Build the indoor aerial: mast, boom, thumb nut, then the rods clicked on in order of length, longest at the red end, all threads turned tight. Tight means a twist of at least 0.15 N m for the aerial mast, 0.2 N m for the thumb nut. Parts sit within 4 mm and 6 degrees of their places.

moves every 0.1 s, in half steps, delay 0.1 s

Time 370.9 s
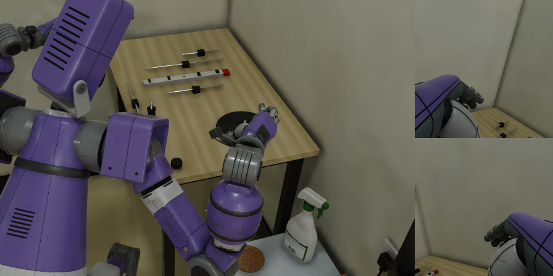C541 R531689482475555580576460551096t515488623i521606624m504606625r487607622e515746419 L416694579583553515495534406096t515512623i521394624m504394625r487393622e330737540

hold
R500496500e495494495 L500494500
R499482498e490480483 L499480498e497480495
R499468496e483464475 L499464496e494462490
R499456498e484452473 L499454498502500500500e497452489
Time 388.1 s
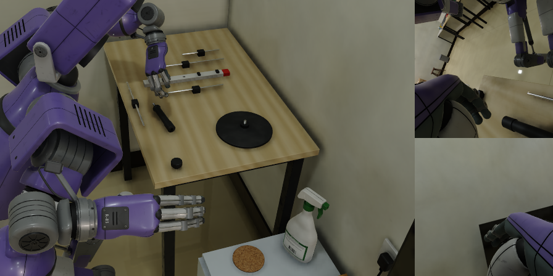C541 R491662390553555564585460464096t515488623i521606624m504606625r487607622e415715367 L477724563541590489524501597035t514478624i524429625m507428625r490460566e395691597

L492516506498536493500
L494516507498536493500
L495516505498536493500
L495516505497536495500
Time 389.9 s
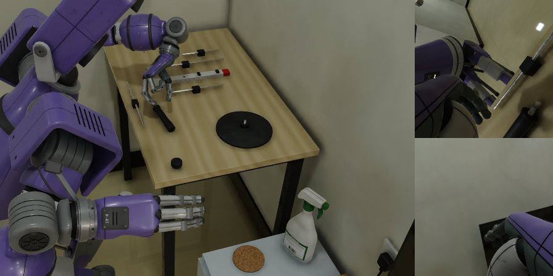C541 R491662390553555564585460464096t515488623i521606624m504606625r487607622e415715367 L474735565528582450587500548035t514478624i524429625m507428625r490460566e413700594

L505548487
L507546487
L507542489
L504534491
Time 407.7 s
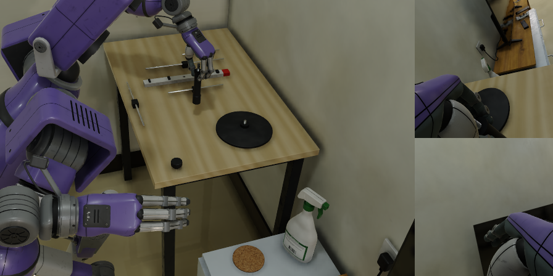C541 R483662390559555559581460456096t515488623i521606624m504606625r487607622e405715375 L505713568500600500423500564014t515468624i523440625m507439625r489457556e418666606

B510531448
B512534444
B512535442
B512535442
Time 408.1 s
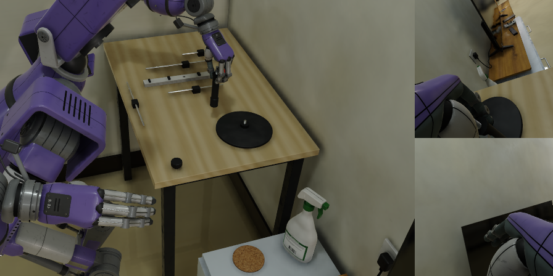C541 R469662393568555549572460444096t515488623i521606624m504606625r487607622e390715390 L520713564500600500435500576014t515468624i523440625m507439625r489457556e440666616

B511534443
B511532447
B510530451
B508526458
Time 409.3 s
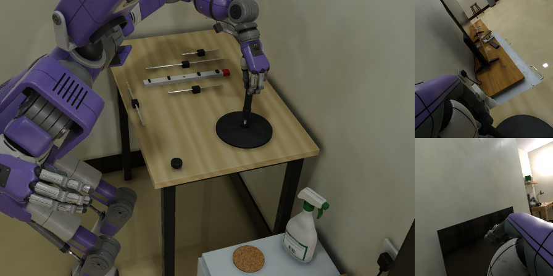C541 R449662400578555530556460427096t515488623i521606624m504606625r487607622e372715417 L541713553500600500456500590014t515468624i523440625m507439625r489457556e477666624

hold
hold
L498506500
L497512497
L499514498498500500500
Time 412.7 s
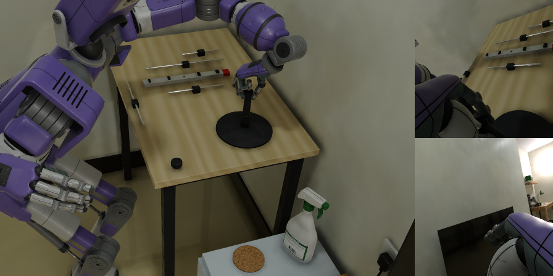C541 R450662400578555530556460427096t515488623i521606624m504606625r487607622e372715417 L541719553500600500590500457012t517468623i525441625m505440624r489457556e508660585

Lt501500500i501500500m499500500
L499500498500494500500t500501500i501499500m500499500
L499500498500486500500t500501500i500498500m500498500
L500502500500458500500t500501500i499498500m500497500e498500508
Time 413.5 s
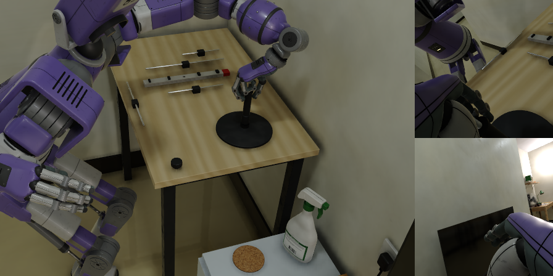C541 R450662400578555530556460427096t515488623i521606624m504606625r487607622e372715417 L541719553501600500596499530023t517473624i526435625m505435624r489457556e504661593

L500500500500392500500i499498500m501499500r501503506
L500498500500392500500t498500500r501502508
L500498500498392500500i499499500e433500580
L500500502499390498500m500499500r500500504
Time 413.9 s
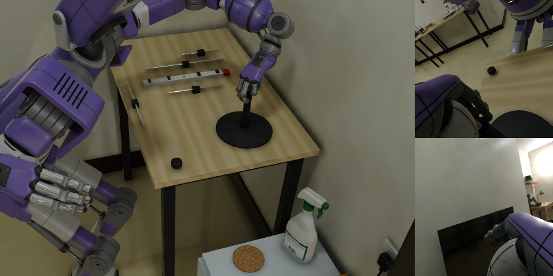C541 R450662400578555530556460427096t515488623i521606624m504606625r487607622e372715417 L541719553500600501553499585025t516474624i525434625m506434625r490460563e497662605

L500500502499392498500m500499501
L500498500499396498500
L498498500499402498500r500500501
L499498498498408500500
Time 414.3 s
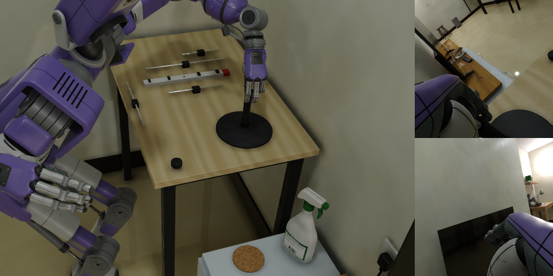C541 R450662400578555530556460427096t515488623i521606624m504606625r487607622e372715417 L541719553500600501477499597026t515474624i524433625m506433625r490460565e482662620

L499498498498414500500e465516524
Re500498498 L499500498500416500500e480526516
L500502500500414500500e496524507
L502500500499410498500e511518497
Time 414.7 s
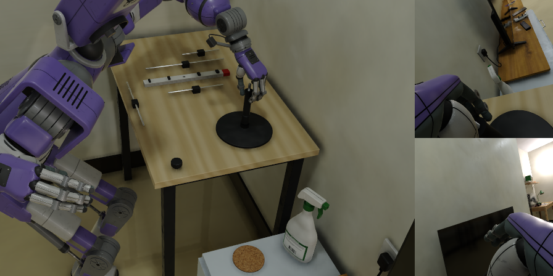C541 R449662400578555530556460427096t515488623i521606624m504606625r487607622e372715417 L540719553499600501423499564025t515474624i524433625m506433625r490460566e474665625

L502498500499404498500
L502498500500396500500
L502498499500390500500
L502500499500390500500e580476433
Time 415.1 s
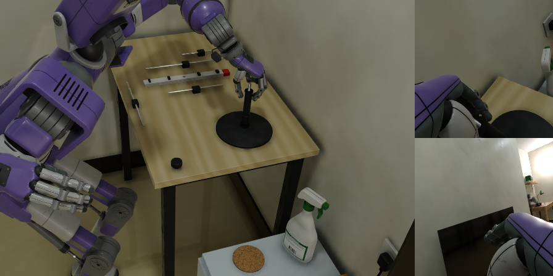C541 R449662400578555530556460427096t515488623i521606624m504606625r487607622e372715417 L540719553500600500400500497025t515474624i524433625m506433625r490460566e480666622

L502500500502390500500
L500502500502392500500e574480415
Re500500500 L498504500501390502500e565464411
L500500500501390502500e551444408
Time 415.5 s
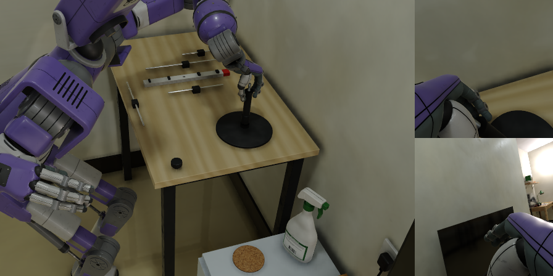C541 R450662400578555530556460427096t515488623i521606624m504606625r487607622e372715417 L541719553500600499433499426025t515474624i524433625m506433625r490460566e496662607

L500498500504408501500e534452428
L500496500502452500500
hold
hold
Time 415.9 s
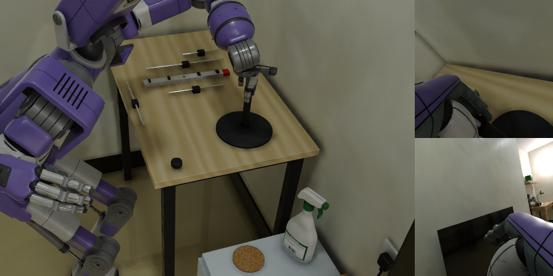C541 R450662400578555530556460427096t515488623i521606624m504606625r487607622e372715417 L541719553500600500479500402025t515474624i524433625m506433625r490460566e503654593

hold
L502502500t500496501i500504501m500505500
L501502502
Lt500496500i500505500m500506500
L500500500500502500500t500495500i500507500m500506500
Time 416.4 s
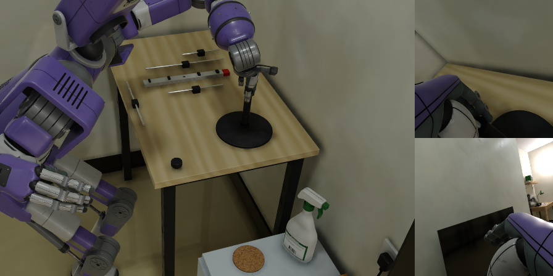C541 R450662400578555530556460427096t515488623i521606624m504606625r487607622e372715417 L541719553500600500479500402019t515471625i524437626m506437626r490460566e503654593

L500500500t500499500i500507500m500503500
L500500500500510500500t500498499i500502499m500502499
L500502500500548500500t501484495i498507497m500508496r500500499
L500502500500588500500t503470488i497513494m499514493r500500497e464494553
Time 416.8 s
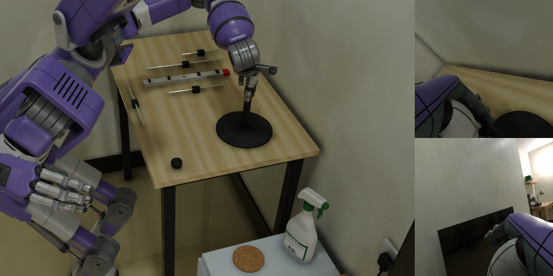C541 R450662400578555530556460427096t515488623i521606624m504606625r487607622e372715417 L541719553500600500471500404016t515471625i524440626m506439626r490460566e501654596

L500500500500604500500t504462482i496518492m499518490
L500500500500608500500i497518492m499517491r500500497
L500498500500612500500i497519492m499518491r500500497
L500498500500608500500
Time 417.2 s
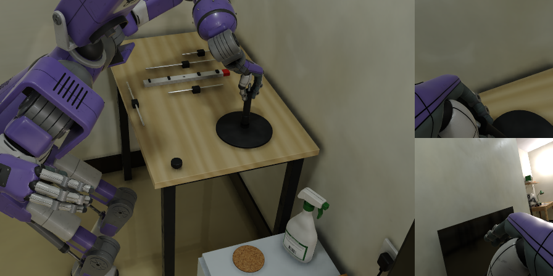C541 R449662400578555530556460427096t515488623i521606624m504606625r487607622e372715417 L541719553499600500417500444013t516468624i523440625m506440625r490460563e493655608

L500498500498608500500r500500497
L501498502498604500500
L501498502498598500500t501465484r500499497
L501498502498588500500
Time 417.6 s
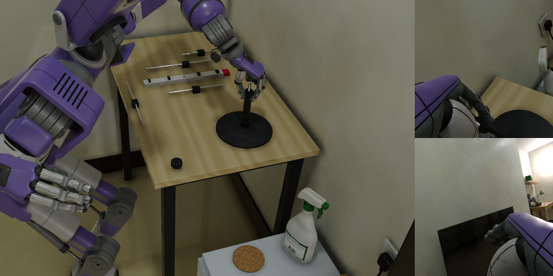C541 R449662400578555530556460427096t515488623i521606624m504606625r487607622e372715417 L540719553500600501404500529010t518467624i524441625m502443625r490460559e475664624

L501498502500586502500
L502498500500584502500t500466483r500499498
L504498501498582500500
Re500500500 L504498501498590500500t499466483i496520491r500499499e533514481
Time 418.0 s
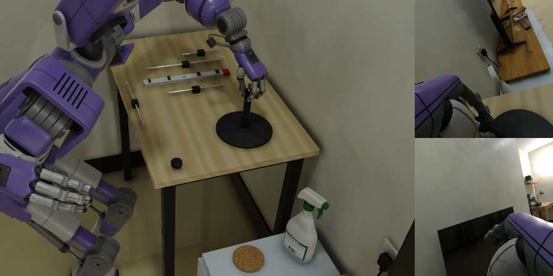C541 R449662400578555530556460427096t515488623i521606624m504606625r487607622e372715417 L540719553500600501441499581010t518466624i524440625m502442625r490458557e475666625

L504498501500598502500
L502498499500606502500
L502498499500610502500t498466483r500499500
L502498499500610502500
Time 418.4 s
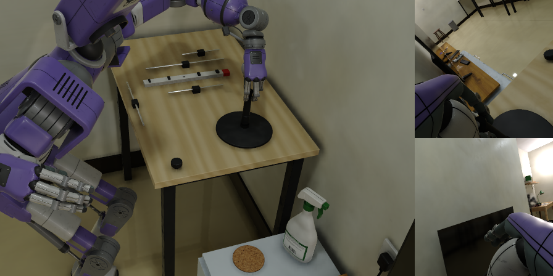C541 R449662400578555530556460427096t515488623i521606624m504606625r487607622e372715417 L540719553501600501500499600010t518466624i524440625m502442625r490458556e483668619

L503498497500608502500t497467484m503517491e575494422
L501498496501610502500
L501498496502610500500e562488416
L501498496501612502500t497467483m505517490
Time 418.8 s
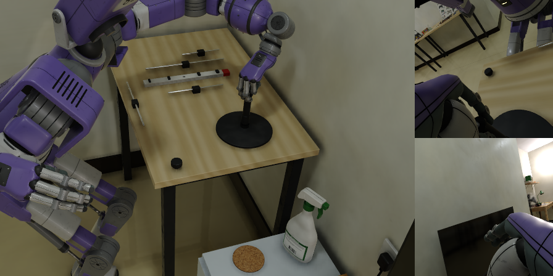C541 R450662400578555530556460428096t515488623i521606624m504606625r487607622e372715417 L541719554501600500580499560010t516466624i523440625m500443624r490457556e502668599

L499498496501610502500e538476427
L499498496502612500500e531456431
L499496498502610500500t497466483m503517490e516454450
L499496498502582500500
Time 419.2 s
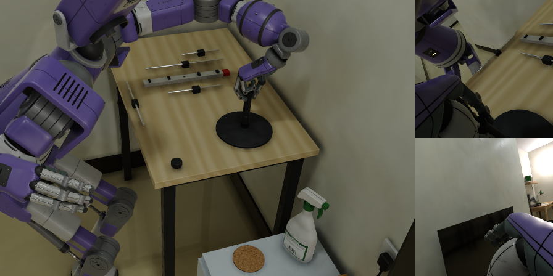C541 R450662400578555530556460427096t515488623i521606624m504606625r487607622e372715417 L541719553501600499599499483011t515467624i524441625m503442625r490457556e507661587

L499496498501538502500
Lm505518490
L497496495502502500500
hold
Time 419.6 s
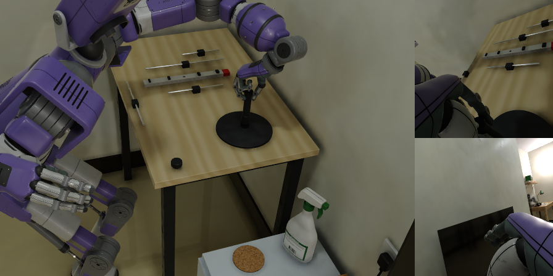C541 R450662400578555530556460427096t515488623i521606624m504606625r487607622e372715417 L541719554500600499590500457010t513467624i523442625m501442624r490457556e508660585

Lt499467484i496518492m502518490
Lt499483494i498508497m501509496
L497498497500498500500t502500500i500499500m499502500
L497498497500494500500t504501500m496501499
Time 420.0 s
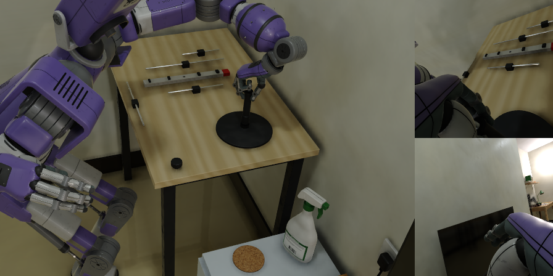C541 R450662400578555530556460427096t515488623i521606624m504606625r487607622e372715417 L541719554500600500590500457013t509468623i524443625m507438626r490457556e508660585

L499498496500488500500t503501500i500497500m498500500
L500498498500460500500t501500500i499498500m499499500
L498500500500422500500t501502500i499497500m499497500e492504523
L500500500500398500500t501504500i499495500m500495500r500502504
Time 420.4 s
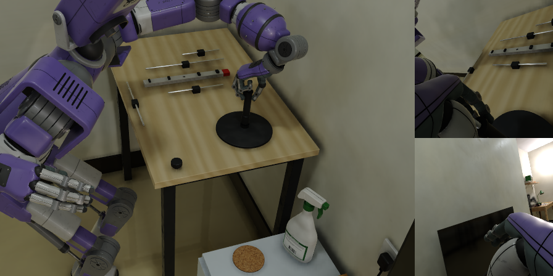C541 R450662400578555530556460427096t515488623i521606624m504606625r487607622e372715417 L541719553500600500598500478017t513470624i524438625m504438626r490457556e507661587

L500498500500392500500t502503500i499494500m502496500r500501505e474502555
L500500502500392500500i500496500r500501505
L500500502498394500500i500499500m502499500r500501506
L500500500498392500500t501500500e442500578
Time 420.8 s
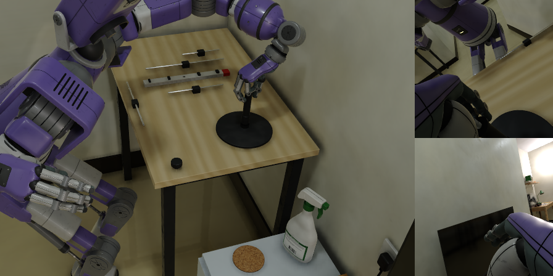C541 R450662400578555530556460427096t515488623i521606624m504606625r487607622e372715417 L541719553500600501584499554026t514474624i524433625m505434626r490458561e500662601

L500498500498390500500r500501504
L500498500498394500500e428498575
L500500502498392500500
L498500501500396498500
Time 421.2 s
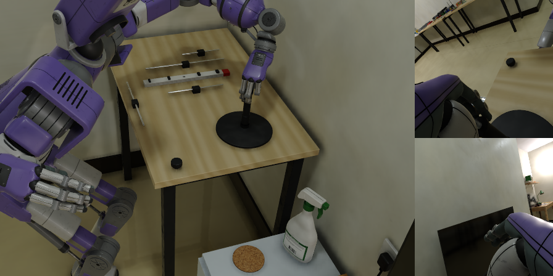C541 R450662400578555530556460427096t515488623i521606624m504606625r487607622e372715417 L541719553500600501527499596026t515474624i524433625m506433626r490460566e490662613

L498500500500402498500
L500500498499408498500
L500500498498412500500e463514526
L498500500498414500500e477524517
